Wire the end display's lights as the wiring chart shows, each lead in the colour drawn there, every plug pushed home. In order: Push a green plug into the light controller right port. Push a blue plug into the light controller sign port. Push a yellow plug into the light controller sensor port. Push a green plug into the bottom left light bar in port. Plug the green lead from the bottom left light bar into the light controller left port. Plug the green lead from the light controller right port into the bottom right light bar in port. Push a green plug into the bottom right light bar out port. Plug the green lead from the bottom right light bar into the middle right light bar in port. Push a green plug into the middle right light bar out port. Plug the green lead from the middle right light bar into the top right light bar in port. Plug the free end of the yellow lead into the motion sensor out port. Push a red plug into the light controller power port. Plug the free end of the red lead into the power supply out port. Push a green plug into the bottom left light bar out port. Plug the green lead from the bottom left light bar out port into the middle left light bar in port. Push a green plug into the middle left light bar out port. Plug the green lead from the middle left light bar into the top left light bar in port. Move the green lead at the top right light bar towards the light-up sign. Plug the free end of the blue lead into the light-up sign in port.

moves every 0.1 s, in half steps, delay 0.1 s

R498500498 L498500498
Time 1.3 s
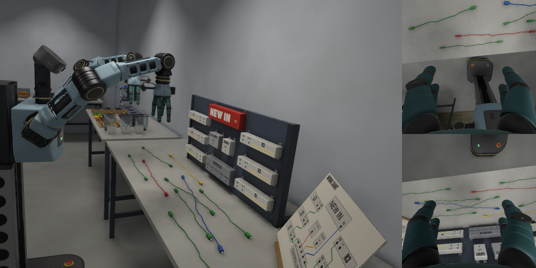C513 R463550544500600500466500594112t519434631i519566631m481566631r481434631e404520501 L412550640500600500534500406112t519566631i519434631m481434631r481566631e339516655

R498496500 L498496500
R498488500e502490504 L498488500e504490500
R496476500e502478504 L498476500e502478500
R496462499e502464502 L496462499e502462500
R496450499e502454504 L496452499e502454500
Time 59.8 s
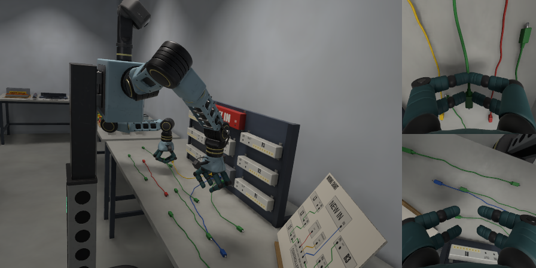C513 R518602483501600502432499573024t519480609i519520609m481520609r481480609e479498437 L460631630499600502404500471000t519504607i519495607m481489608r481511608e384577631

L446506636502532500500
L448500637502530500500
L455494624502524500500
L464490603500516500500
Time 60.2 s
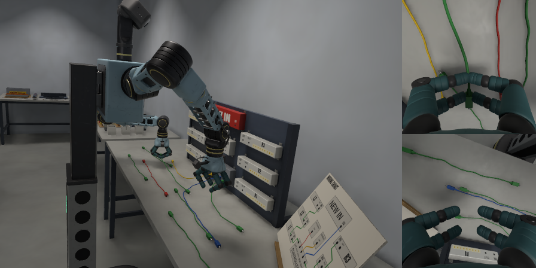C513 R518602483501600502432499573024t519480609i519520609m481520609r481480609e479498437 L452632652500600503401500488000t519504607i519495607m481489608r481511608e376569642

L484490564500514500500
L509494521502516502500
L536496483502528502500
L559498458502542500500
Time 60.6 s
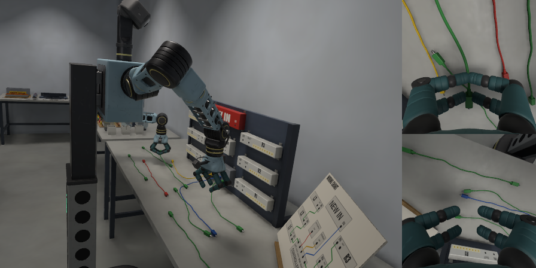C513 R518602484501600502432499573024t519480609i519520609m481520609r481480609e479498437 L452631659499600503400499499000t519504607i519495607m481489608r481511608e377566645

L570496449502554500500
L572496447502562500500
L570496449502566500500
L567498452500566498500
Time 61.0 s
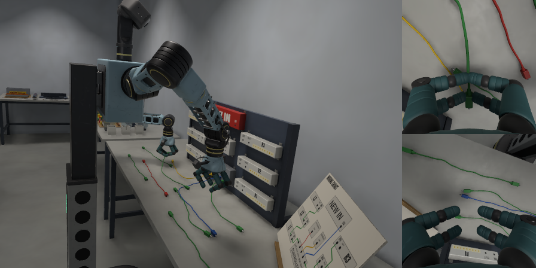C513 R518602483501600502432499573024t519480609i519520609m481520609r481480609e479498437 L464630650500600504405499532000t519504607i519495607m481489608r481511608e388569646

L565498454500566498500
L565498454500566498500
L567496455500566498500
L571496455500566498500
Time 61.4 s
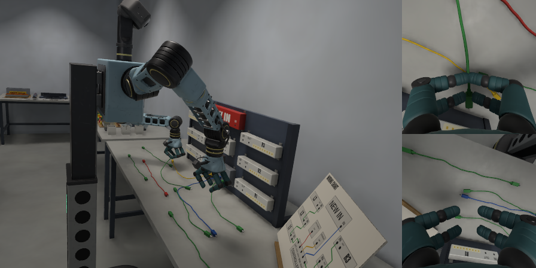C513 R518602483501600502432499573024t519480609i519520609m481520609r481480609e479498437 L475630643502600504424499565000t519504607i519495607m481489608r481511608e398570646

L578498462500562498500
L585500471500558498500
L583502484500548500500
L568502498500530500500
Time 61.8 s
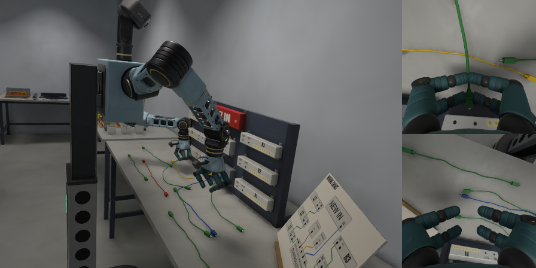C513 R518602483501600502432499573024t519480609i519520609m481520609r481480609e479498437 L489630637504600503451499587000t519504607i519495607m481489608r481511608e411571645

L547502506500516498500
hold
hold
hold
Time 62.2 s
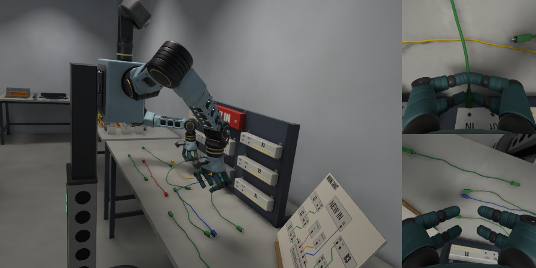C513 R518602483501600502432499573024t519480609i519520609m481520609r481480609e479498437 L496631638504600502457500590000t519504607i519495607m481489608r481511608e417570644

hold
hold
L504498503500500500500
L511498507
L515498510498502500500
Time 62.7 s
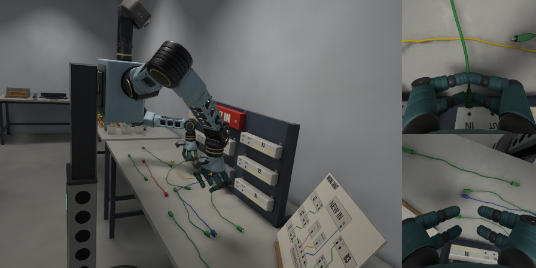C513 R518602483501600502432499573024t519480609i519520609m481520609r481480609e479498437 L496631638504600503457500590000t519504607i519495607m481489608r481511608e418570644

L515498510
L511498509
L511498509
L511498507
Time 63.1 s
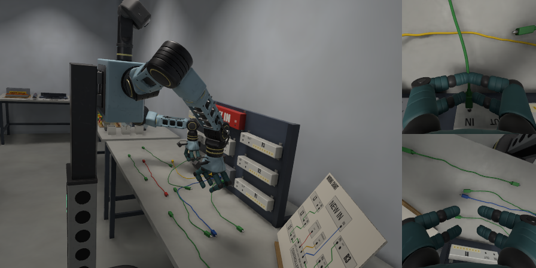C513 R518602483501600502432499573024t519480609i519520609m481520609r481480609e479498437 L499630640504600502458500591000t519504607i519495607m481489608r481511608e420569643

L513500506
L513500508
L515500510
L518500512
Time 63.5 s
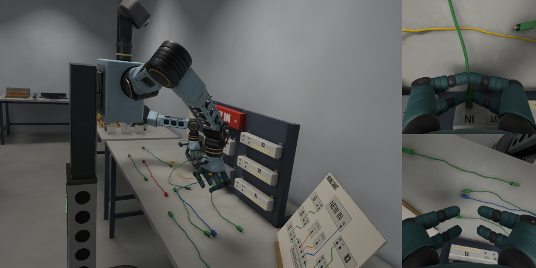C513 R518602483501600502432499573024t519480609i519520609m481520609r481480609e479498437 L500630640504600502458500591000t519504607i519495607m481489608r481511608e422569643

L520500512
hold
hold
L507500505
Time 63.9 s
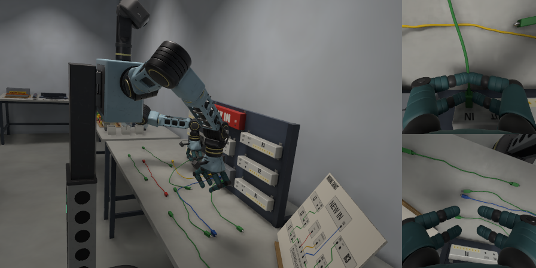C513 R517602483501600502432499573024t519480609i519520609m481520609r481480609e479498437 L501630641504600502458500591000t519504607i519495607m481489608r481511607e423568642

L502500504
L500500502
hold
L502500502500500502500
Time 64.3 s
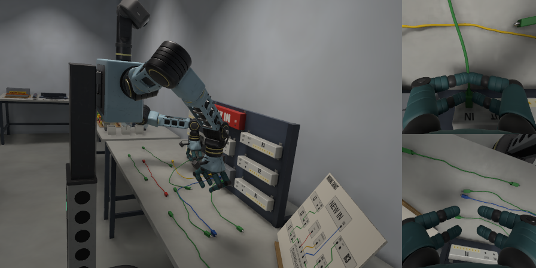C513 R518602483501600502432499573024t519480609i519520609m481520609r481480609e479498437 L501630641505600502458500591000t519504607i519495607m481489608r481511607e423569643

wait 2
Lt500487487i500519480r500479480
Lt500493492i500513487m500516486r500485487
Lt500506499i500498498m500503496r500497497
Lt500514502i500487502m500492501r500508501
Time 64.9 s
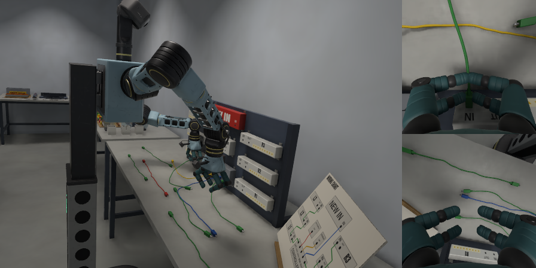C513 R518602483501600502432499573024t519480609i519520609m481520609r481480609e479498437 L501630641504600502458500591000t519506607i519494606m481489608r481512608e423568643

Lt500516502i500484502m500490501r500509501
Lt500514503i500484503m500490502r500509502
Lt500506501i500492501m500494501r500505501
Lt500501500i500498500m500498500
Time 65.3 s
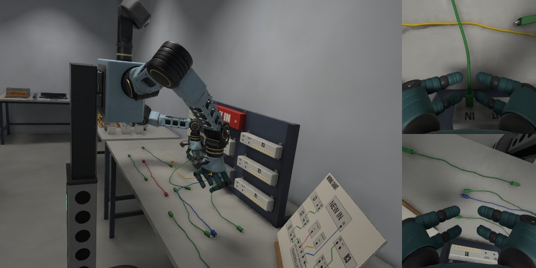C513 R518602483501600502432499573024t519480609i519520609m481520609r481480609e479498437 L502631641504600502458500591025t519521609i519480609m481480609r481520609e424568643

L494496499i500501500m500501500r500499500
L489484495t500499500m500501500r500499500
L482470486t500499500
L469460461500510500500
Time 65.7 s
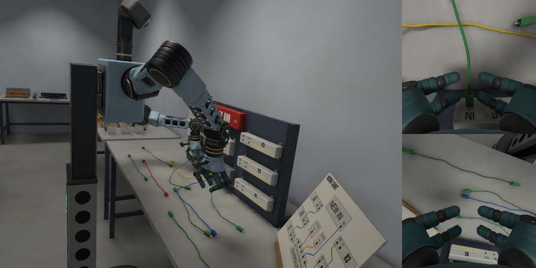C513 R518602483501600502432499573024t519480609i519520609m481520609r481480609e479498437 L501629640504600502458500591025t519521609i519479609m481480609r481520609e422568643

L457458433500522500500
L452478407498538500500
L455502395498550502500
L464524390498558502500
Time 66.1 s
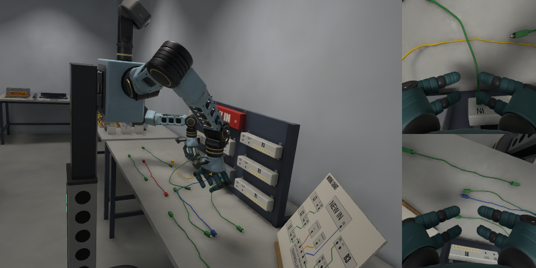C513 R518602483501600502432499573024t519480609i519520609m481520609r481480609e479498437 L495624629505600502471500596024t519520609i519480609m481480609r481520609e417570644

L474532390498560502500
L485532391498562502500
L493526390498562502500
L500516387498562502500
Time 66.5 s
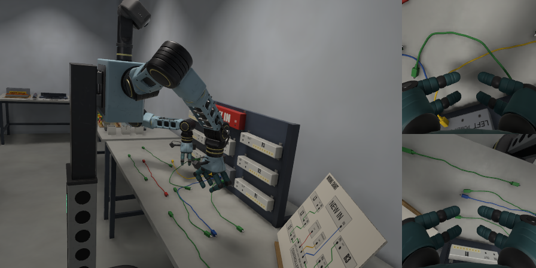C513 R518602483501600502432499573024t519480609i519520609m481520609r481480609e479498437 L491629611503600500506500600024t519520609i519480609m481480609r481520609e419572639

L506508384498560502500
L506506382498554500500
L502512389500548500500
L499522413500534500500
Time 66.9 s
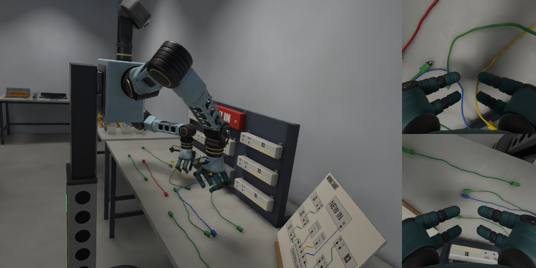C513 R518602483501600502432499573024t519480609i519520609m481520609r481480609e479498437 L492631591502600499539500592024t519520609i519480609m481480609r481520609e427574632

L499530444
L499524472
hold
hold
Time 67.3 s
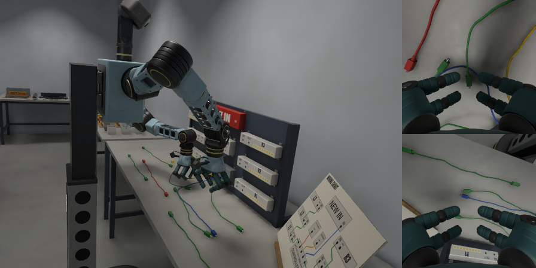C513 R518602483501600502432499573024t519480609i519520609m481520609r481480609e479498437 L492635582501600499549500587024t519520609i519480609m481480609r481520609e429575627

hold
hold
L494514501498504498500
L494530501497506494500
L492544501497508494500
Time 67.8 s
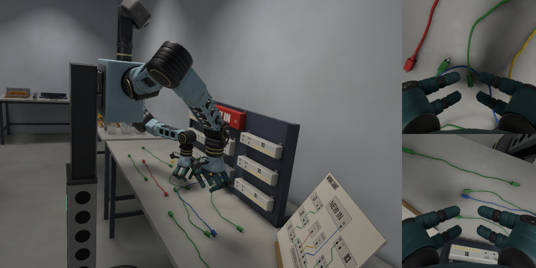C513 R518602483501600502432499573024t519480609i519520609m481520609r481480609e479498437 L492637581502600498550500587024t519520609i519480609m481480609r481520609e428575627

L492548503497506494500
L494544503
L496536502
L498526500
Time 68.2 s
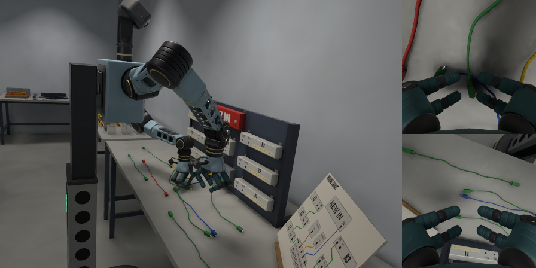C513 R518602483501600502432499573024t519480609i519520609m481520609r481480609e479498437 L491644581504600497553500585024t519520609i519480609m481480609r481520609e427576627

L498516500
L498508500
L498504500
hold
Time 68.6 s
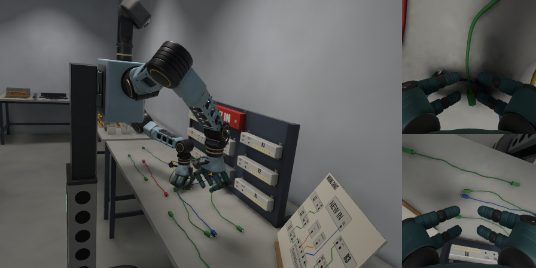C513 R518602483501600502432499573024t519480609i519520609m481520609r481480609e479498437 L491647581505600497553500585024t519520609i519480609m481480609r481520609e427576626

hold
Lt500496501i500504501m500505500r500495500
hold
Lt500496500m500505500
Lt500495500i500504500m500505500r500495500
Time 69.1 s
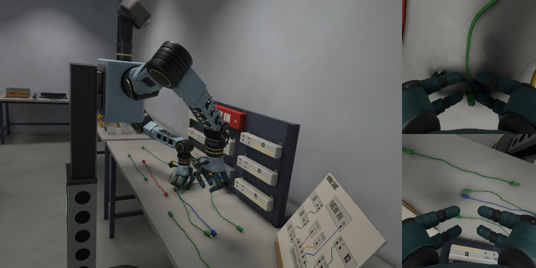C513 R518602483501600502432499573024t519480609i519520609m481520609r481480609e479498437 L491647582504600497553500585017t519516609i519483609m481484609r481516609e427576626

Li500504500m500505500r500496500
Lt500496501i500504501
Lt500498499i500504498m500505497r500495497
Lt500492495i500512492m500514490r500486490
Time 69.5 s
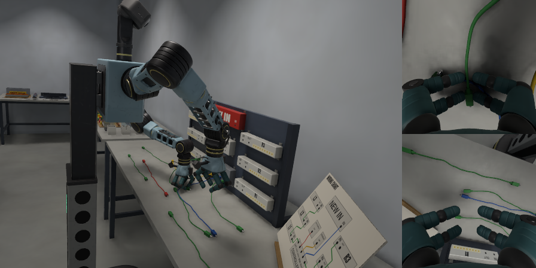C513 R518602483501600502432499573024t519480609i519520609m481520609r481480609e479498437 L491647581505600497553500585008t519512608i519487608m481487609r481513609e427576626

Lt500489491i500517486m500519484r500481484
L496494500t500492494i500512491m500516488r500484488
L496486500t500505504i500494505m500500501r500500501
L498476500t500506506i500493507
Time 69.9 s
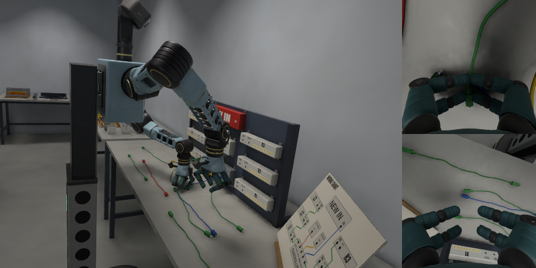C513 R518602483501600502432499573024t519480609i519520609m481520609r481480609e479498437 L491647581505600497553500585000t519508605i519494604m481488609r481512608e427576626

L498470500t500506506i500492507r500500501
L498466500t500503502i500496503
L498466502t500500499i500499500
L498474502i500501499m500502499r500497499
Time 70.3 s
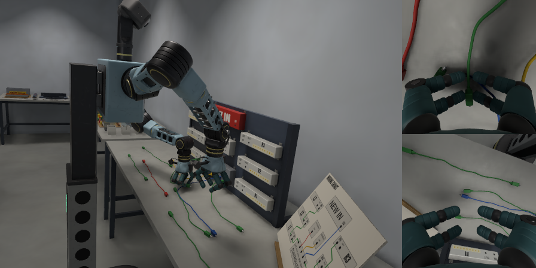C513 R518602483501600502432499573024t519480609i519520609m481520609r481480609e479498437 L491642581505600497553500585010t519513610i519487610m481487610r481513610e427575628

Lt500499499
hold
Lm500503498r500497498
hold
Lr500496498
L498492502t500495500i500506500m500502499r500498499e498504496
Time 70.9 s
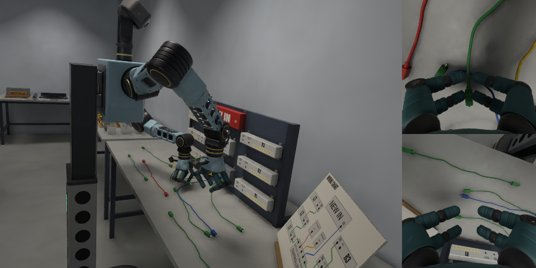C513 R518602483501600502432499573024t519480609i519520609m481520609r481480609e479498437 L491640581505600497553500585008t519512609i519488610m481487610r481513610e427575628

L499478504m500501499r500499499
L500464520500492500500t500495500
L505454544500478500500t500495500i500506499
L508456566500460502500t500495500i500506499
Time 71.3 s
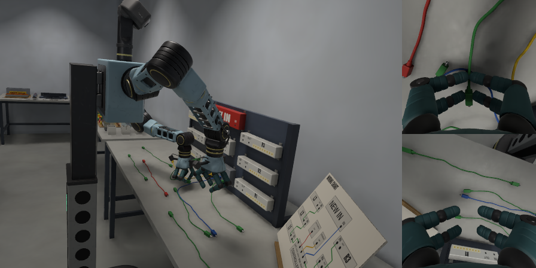C513 R518602483501600502432499573024t519480609i519520609m481520609r481480609e479498437 L491636583505600497551500586000t519508610i519492610m481487610r481513610e426575630

L510468577500444502500t500494499i500506499
L508482582500432502500t500496497i500506495m500506496r500494496
L510496579500428502500t500490490i500516485m500516488r500484488
L512504577502426504500t500485484i500523475m500523479r500477479
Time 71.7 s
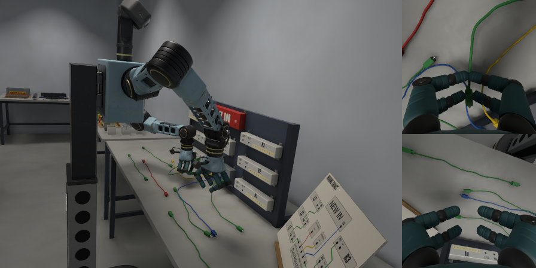C513 R518602483501600502432499573024t519480609i519520609m481520609r481480609e479498437 L493631596505600498521501598000t519506611i519493612m481487610r481512610e423575633

L517508576502426504500t500484483i500524472m500524476r500477476
L529510575500426504500
L543510573500430502500
L552510564500442500500
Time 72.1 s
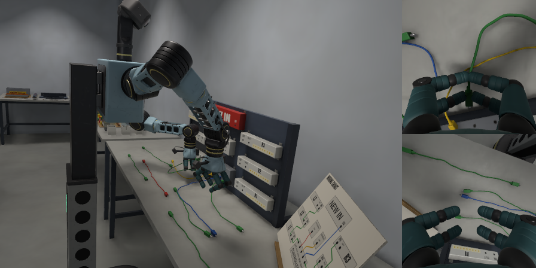C513 R518602483501600502432499573024t519480609i519520609m481520609r481480609e479498437 L497632608502600500478501597000t519505609i519494610m481489609r481511609e424574633

L552506550500462500500
L538504532500480500500
L522500515
hold
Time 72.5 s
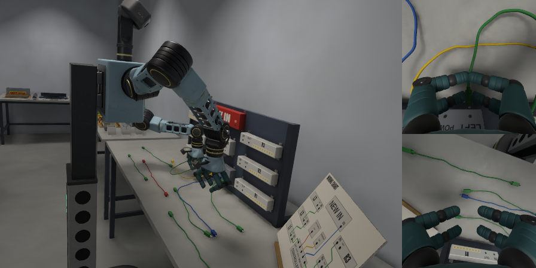C513 R518602483501600502432499573024t519480609i519520609m481520609r481480609e479498437 L506634616501600500457500590000t519505609i519494610m481489609r481511609e430572631

hold
hold
hold
L505500505502504500500
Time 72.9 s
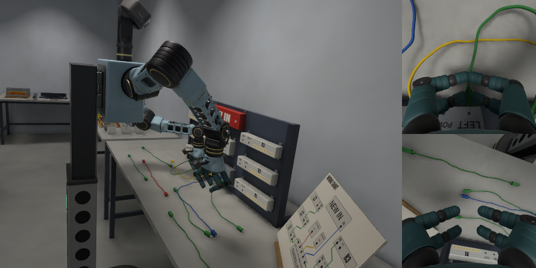C513 R518602483501600502432499573024t519480609i519520609m481520609r481480609e479498437 L506634617502600500456500590000t519505609i519494610m481489609r481511609e430572631

L509498511502508500500
L513498510i500523474
L513498510
L513498508
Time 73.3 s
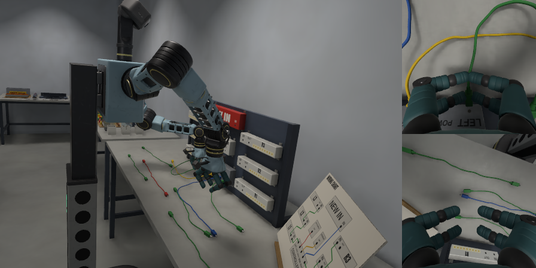C513 R518602483501600502432499573024t519480609i519520609m481520609r481480609e479498437 L508634618501600501459500591000t519505609i519494610m481489609r481511609e432571631

L513498508
L511500509
L513500506
L513500508
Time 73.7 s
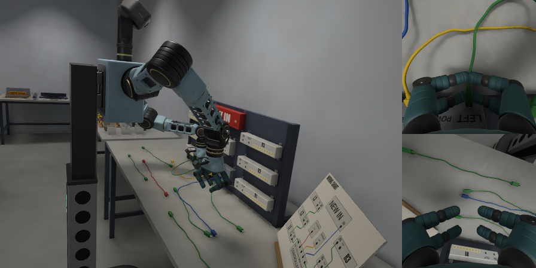C513 R518602483501600502432499573024t519480609i519520609m481520609r481480609e479498437 L511634619502600501459500591000t519505609i519494610m481489609r481511609e434570630

L513500508r500478477
L515502510
L517502510
hold
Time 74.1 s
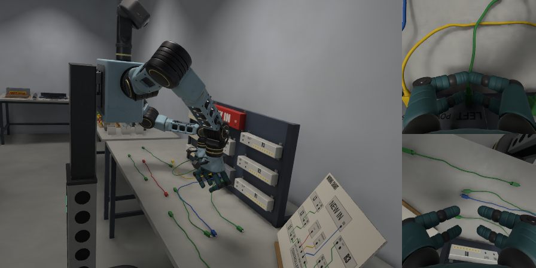C513 R518602483501600502432499573024t519480609i519520609m481520609r481480609e479498437 L512634620502600501459500591000t519505609i519494610m481489609r481511609e436569630

L511500509
L507500505
L500500504
L500500502
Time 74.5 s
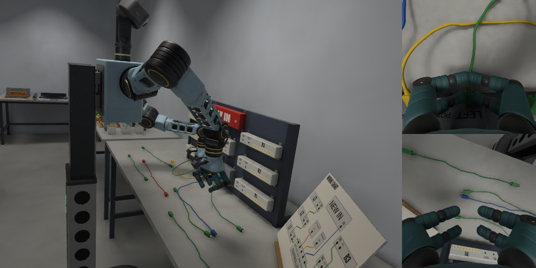C513 R518602483501600502432499573024t519480609i519520609m481520609r481480609e479498437 L512634620502600502459500591000t519505609i519494610m481489609r481511609e436569630

hold
L500500502500500500500
hold
hold
hold
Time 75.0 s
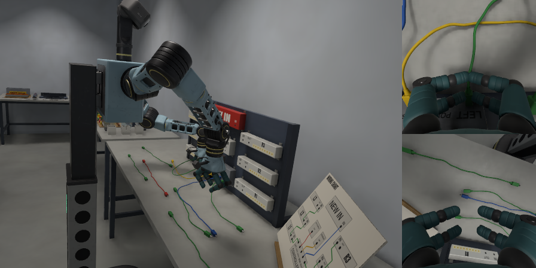C513 R518602483501600502432499573024t519480609i519520609m481520609r481480609e479498437 L512634620502600502460500591000t519506609i519494610m481489609r481511609e436570630

Lt500487486i500521477m500521480r500480480
Lt500497493i500509488m500511490r500490490
Lt500510498i500493497m500497498r500504498
Lt500514500i500486499m500491500r500509500
Lt500515502i500483501m500490501r500509501
Lt500509502i500487502m500491501r500509502
Lt500503501i500495501m500496501r500504501
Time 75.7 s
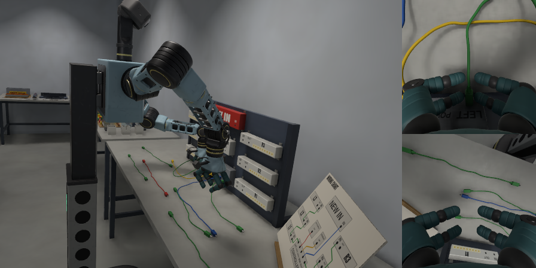C513 R518602483501600502432499573024t519480609i519520609m481520609r481480609e479498437 L513634620502600501459499591021t519519609i519482608m481481609r481519608e436570630

Lm500499500r500501500
R500504504500506500500 L492490499t500499500i500501500m500501500r500499500
R511514509500518500500 L484476498
R522528517498536500500 L460462499500502500500
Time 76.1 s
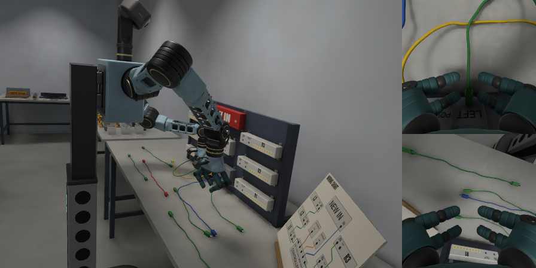C513 R518602484501600502433499575024t519480609i519520609m481520609r481480609e480499437 L512633620502600501460500591025t519520609i519479609m481479609r481521609e435570631

R529536523498554498500 L424450501500504500500
R534542528500568498500 L387452512500508500500
R534542530500574498500 L362464525498510502500
R532540530500576498500 L350476541498512502500
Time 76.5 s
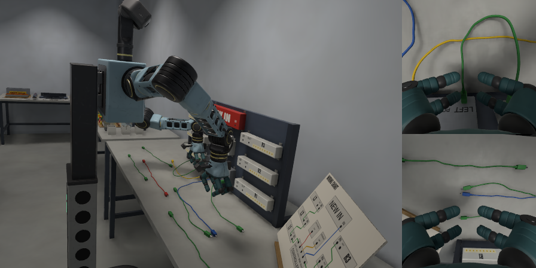C513 R525610488501600501465499594024t519480609i519520609m481520609r481480609e484512437 L497625621503600502463500593024t519520609i519480609m481480609r481520609e420572639

R532538528500576498500 L350482557498512502500
R534538528500578498500 L357476570498514502500
R536538528500578498500 L367466581498514502500
R538538528498578498500 L374454590500516502500e377418565
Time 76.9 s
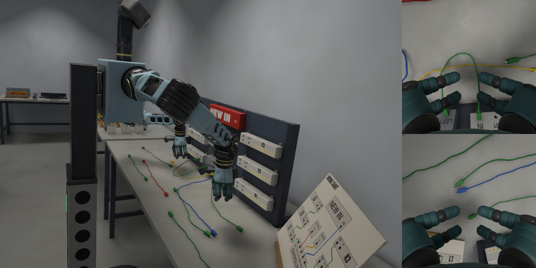C513 R530615492502600500503500600024t519480609i519520609m481520609r481480609e487526439 L475622630503600501469500595024t519520609i519480609m481480609r481520609e397567651

R540538527498576498500 L381444597500514502500
R537536526500572498500e518564532 L390442592500514502500
R535532522500564498500 L405448582500512502500
R533528520500556498500 L414454573500510502500
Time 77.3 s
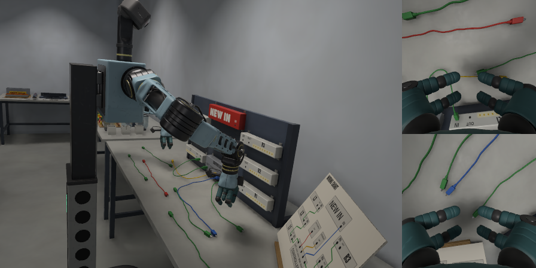C513 R537622496502600499545500589024t519480609i519520609m481520609r481480609e490537444 L456613646503600500476500597024t519520609i519480609m481480609r481520609e378547661

R528526517500548498500 L428462557500510502500
R524524513500538498500 L443470541498510502500e548246546
R519522510500530498500 L455476528498508502500e563286520
R519522508500526498500 L457480527e544350495
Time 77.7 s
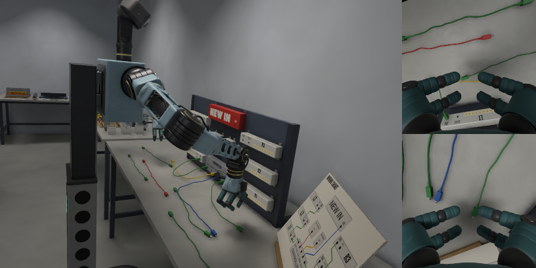C513 R541626499501600498568501574024t519480609i519520609m481520609r481480609e492544449 L445607655503600500482500598024t519520609i519480609m481480609r481520609e381509669

R515520508500524498500 L454480532500502500500e520396481
R513518508500524498500 L452480532
R513522506500522500500 L448482535
R513534506500520500500 L442482535500502502500
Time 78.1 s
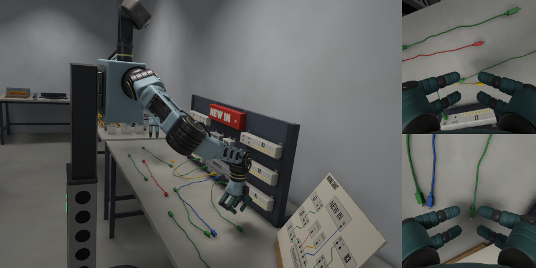C513 R544630500502600497578500563024t519480609i519520609m481520609r481480609e493548452 L438604660503600500484500599024t519520609i519480609m481480609r481520609e383493665

R511534505500514500500 L450486532
L466490520500502500500
hold
hold
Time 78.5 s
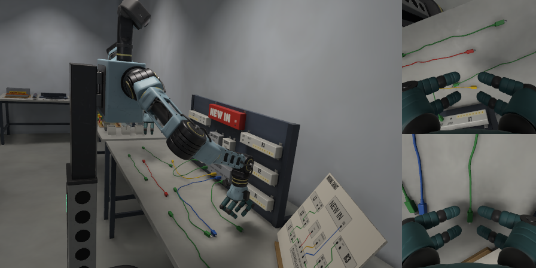C513 R546635501501600497582501557024t519480609i519520609m481520609r481480609e494551455 L430602665503600500484501599024t519520609i519480609m481480609r481520609e382486662

R498500500
hold
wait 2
R500498498 L500500496
hold
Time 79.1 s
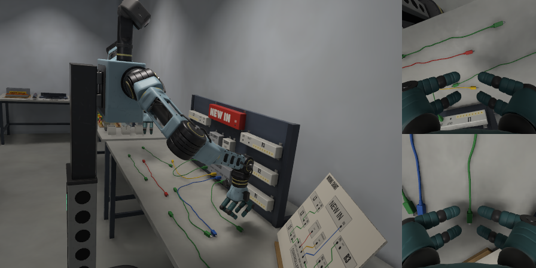C513 R546635501501600497582501557024t519480609i519520609m481520609r481480609e494551455 L430602666503600500485501599024t519520609i519480609m481480609r481520609e382487662

hold
hold
R500500498
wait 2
R500514500500502500500
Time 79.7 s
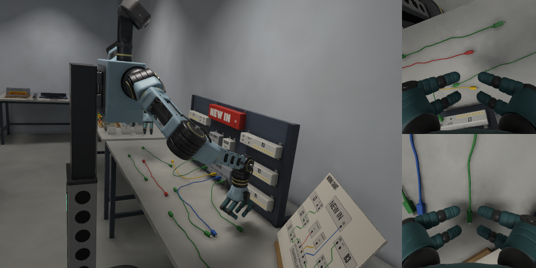C513 R547635501501600497582501557024t519480609i519520609m481520609r481480609e494551455 L430602665503600500485501599024t519520609i519480609m481480609r481520609e382487662

R502528502500504498500
R502542502502506498500
R502548500
R500544500
